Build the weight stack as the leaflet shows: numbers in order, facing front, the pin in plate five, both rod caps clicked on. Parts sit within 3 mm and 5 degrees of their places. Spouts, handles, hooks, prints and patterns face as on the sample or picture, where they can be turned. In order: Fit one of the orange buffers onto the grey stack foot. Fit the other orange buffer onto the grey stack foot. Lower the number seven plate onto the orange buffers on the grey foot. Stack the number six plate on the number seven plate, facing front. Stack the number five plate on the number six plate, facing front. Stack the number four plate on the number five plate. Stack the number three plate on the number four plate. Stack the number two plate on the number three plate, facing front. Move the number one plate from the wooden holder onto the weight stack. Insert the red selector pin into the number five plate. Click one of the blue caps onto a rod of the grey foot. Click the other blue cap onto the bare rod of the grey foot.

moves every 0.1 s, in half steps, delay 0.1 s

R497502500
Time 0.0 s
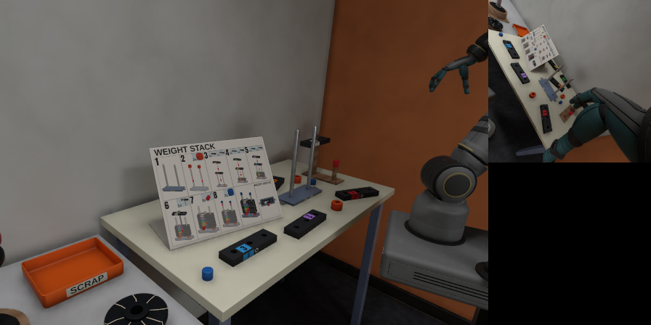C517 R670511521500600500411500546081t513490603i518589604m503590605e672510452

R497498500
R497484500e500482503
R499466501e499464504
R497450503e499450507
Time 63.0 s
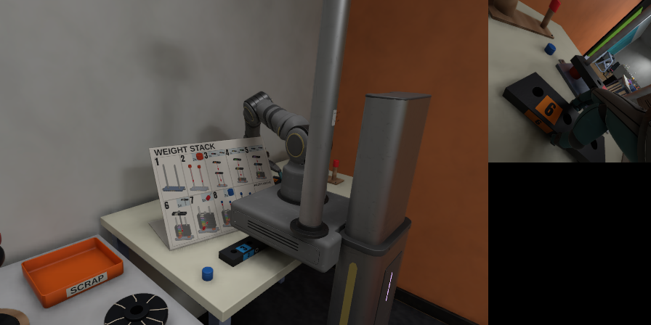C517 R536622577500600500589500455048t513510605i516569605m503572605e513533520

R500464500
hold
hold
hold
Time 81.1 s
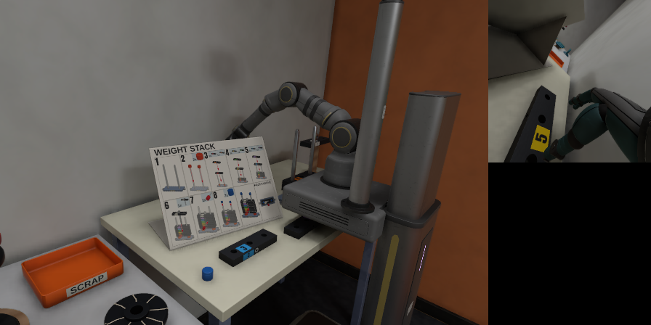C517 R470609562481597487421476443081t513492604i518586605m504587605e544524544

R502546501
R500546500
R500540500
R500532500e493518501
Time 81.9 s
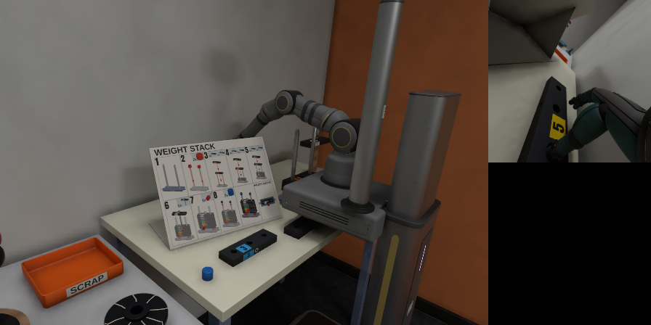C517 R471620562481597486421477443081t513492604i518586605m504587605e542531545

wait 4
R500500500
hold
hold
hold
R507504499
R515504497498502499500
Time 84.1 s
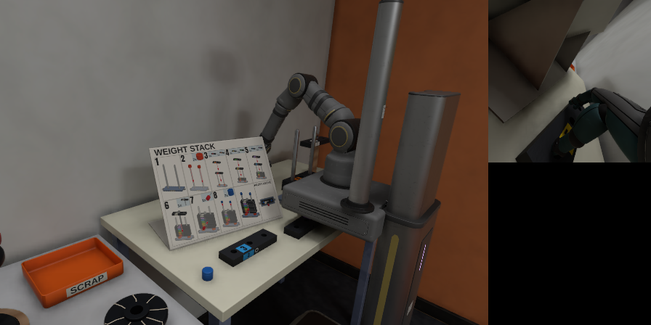C517 R495620551481597486421476443076t512497605i518586605m504587605e553516546

R523498494t511485494
R510490498t510487495
R504476502t508489495
R504468502
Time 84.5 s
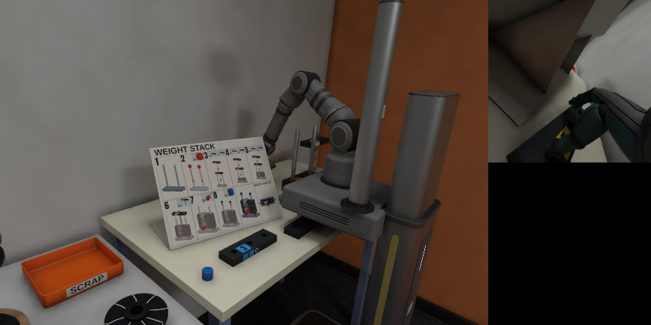C517 R498619550480597486421476443081t518491603i518586605m504587605e555514546

R504474502t505493497
Rt497501501
R499498502t492507504
Rt491508504
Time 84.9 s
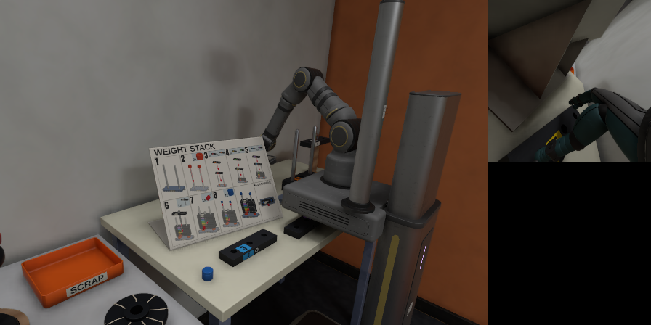C517 R498615550481597486421476444081t521485601i518586605m504587605e556511544

hold
R502500501t496503501i500498500m500497500
R499488502500498500500t498505501i500496500m500495500e498488486
R499470502501496498500i500496500
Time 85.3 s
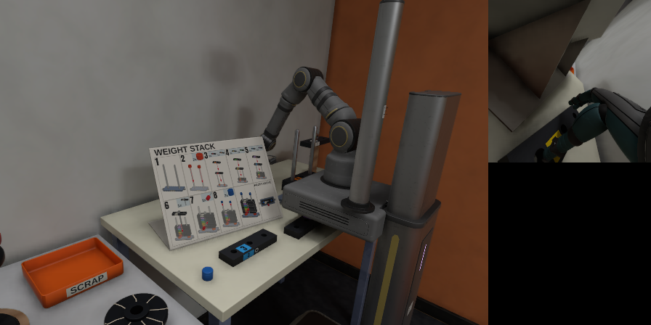C517 R498614550481597486421476444080t513492604i518585606m504585605e556510544

R494442503503486499500t500505500i500496500m500496500
R490420506504478497500t500504501m500499500
R488418510505468496500t500517501i500490501m500494500
R486430509505462494500t500501500i500499500m500499500
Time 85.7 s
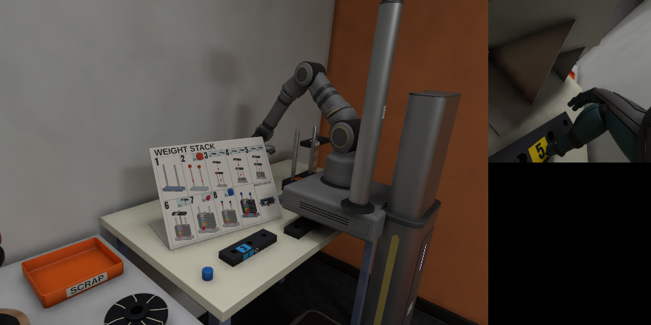C517 R497603551483598486426478436070t513498605i518580606m504581605e557506539

R489452508506458492500t500511501i500493501m500496500
R490468506505458494500t500493499i500505499m500502500
R492482503507458495500
R493490501506458497500
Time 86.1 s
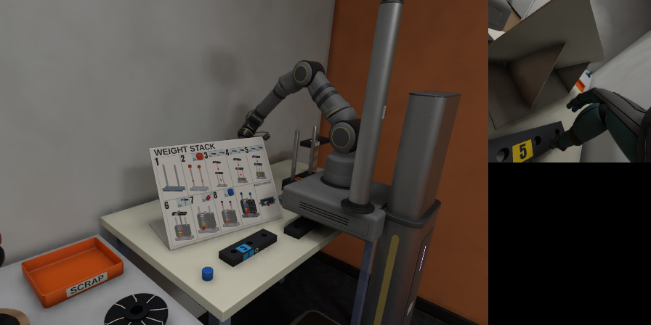C517 R495594552491599487444484418061t513504606i518577606m504579605e555505536

R493498501508458497500
R494502499508458497500
R494506499508458497500
R494510499508458497500
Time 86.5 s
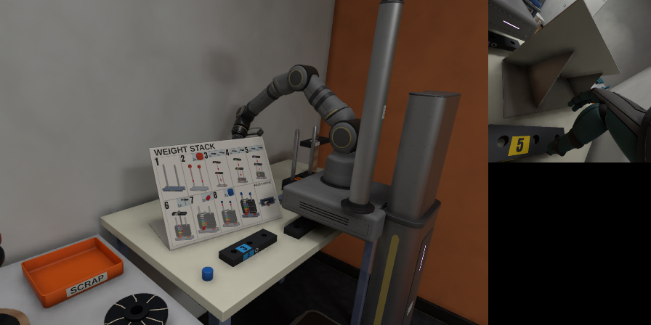C517 R494593552496599490468489406069t513499605i518580605m504580605e551509537

R494516499508458497500
R494522499510458498500
R494534499509458500500
R492548498509458500500
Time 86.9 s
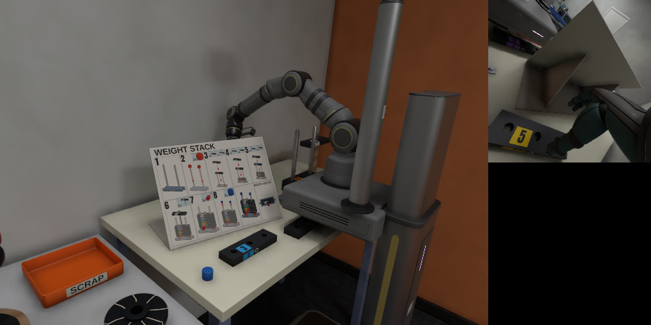C517 R493596552499600495494495400069t513499605i518580605m504580605e546514537

R492568498509462500500
R492582498506466501500
R496576500504478500500e471546499
R497558501504488502500
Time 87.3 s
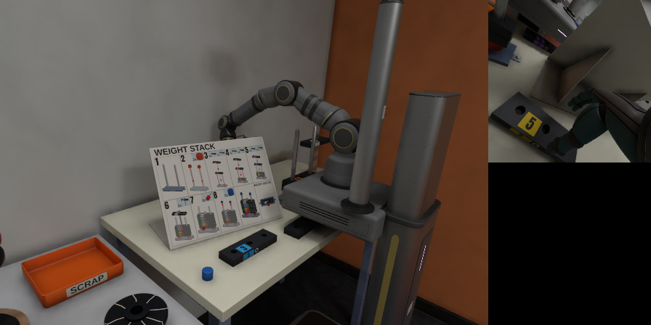C517 R491608552500600499517499402069t513499605i518580605m504580605e540522538

R499532502
R500514500502498501500
hold
hold
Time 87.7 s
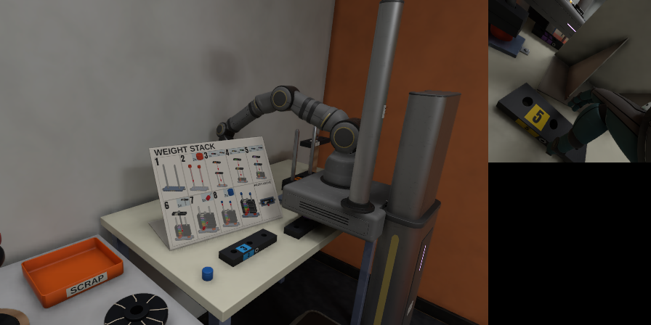C517 R491613552500600501521501402069t513499605i518580605m504580605e537527538

hold
R502514501498500499500
R503526499
R503542499
R502546501
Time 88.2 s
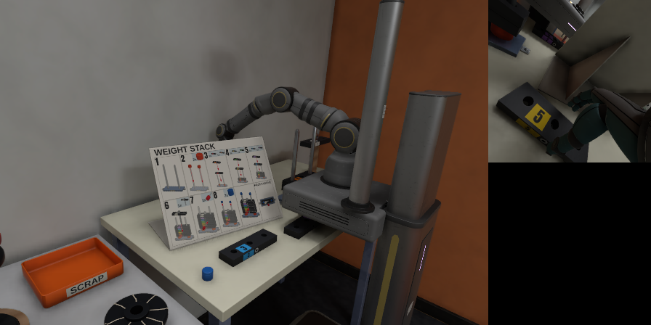C517 R491615551500600500521500402069t513499605i518580605m504580605e537528538

R502544501
R502534501
R502520501
hold
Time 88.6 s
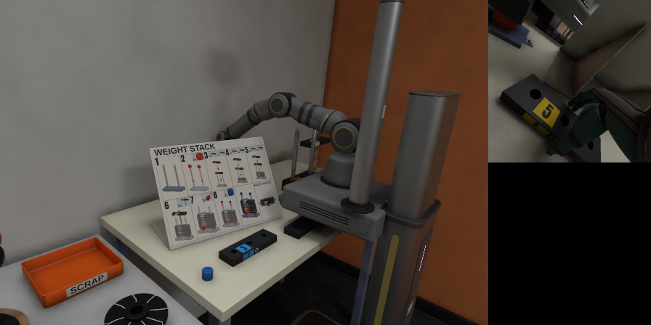C517 R491623551500600500521500402069t513499605i518580605m504580605e536533539

hold
R500502500
hold
Rt500500499i500496500m500497500
Rt500503499i500494500m500495500
Ri500494500
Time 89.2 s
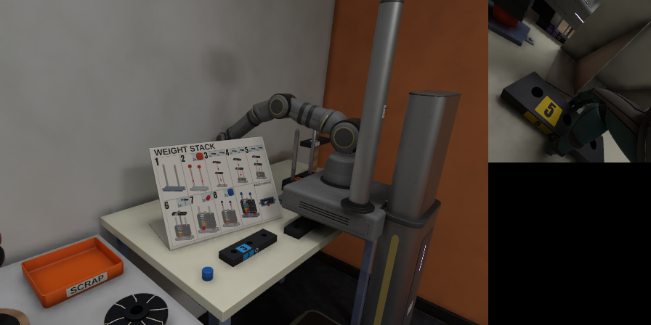C517 R491624551500600500521500402067t513499605i518578605m504579605e535534539

Rt500505500i500494500m500495500
Rt500506500i500494500m500495500
Rt500506500i500494500m500495500
Rt500506500i500495500m500495500
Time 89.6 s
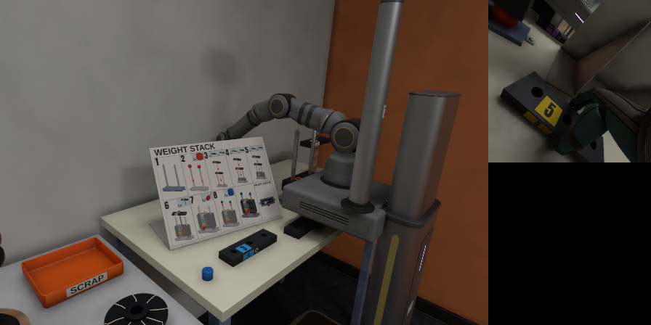C517 R491624551500600500521500402054t513505604i518571605m504573605e535534539

Rt500501500i500499500m499500500
Rt501516499i500490499m500495499
Rt502531494i500480497m500490498
Rt503542489i499473494m500486497
R502496501m500486497
R502490501t503541487i499472493m500484496
R500482500499500502500t504541487
R500472500
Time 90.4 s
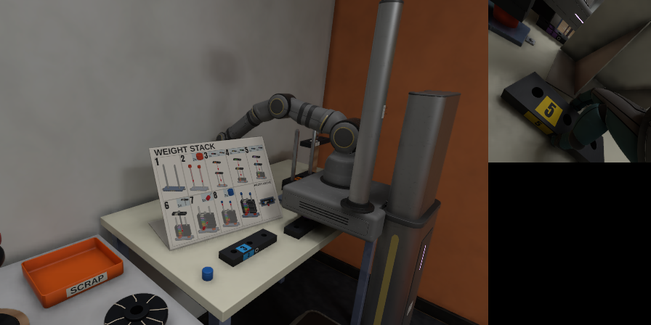C517 R491624551500600500521500402048t512509605i517568605m503571605e536534539

R500462500
R502460501
R502460501
hold
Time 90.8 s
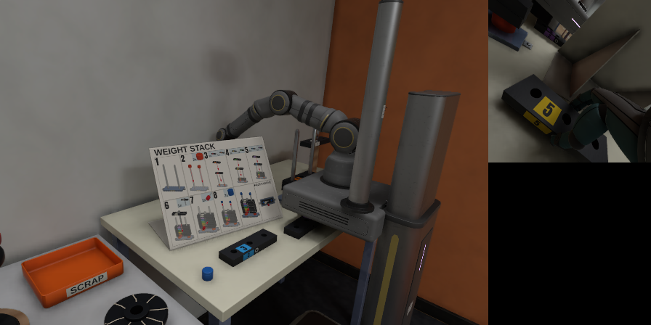C517 R491619551500600499521500402048t513509605i516568605m503571605e536530539

hold
hold
hold
hold
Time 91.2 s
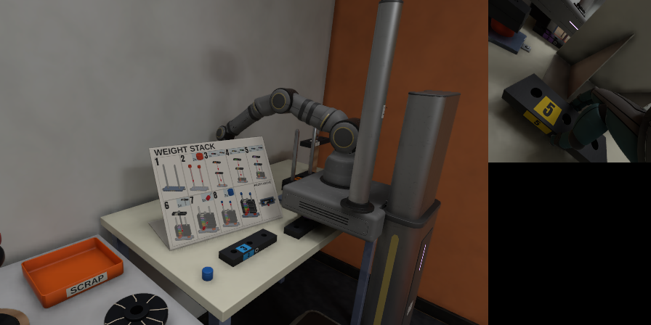C517 R491617551500600499521499402048t513509605i516568605m503571605e537529539

Rt502541487m501484497
R504492500
hold
hold
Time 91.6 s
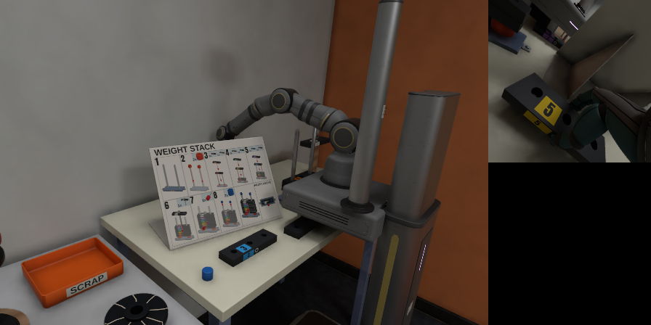C517 R491617551500600499521499402048t513509605i516568605m503571605e537529539

hold
R504482500500502500500
R510472503500506500500
R518452509501512498500
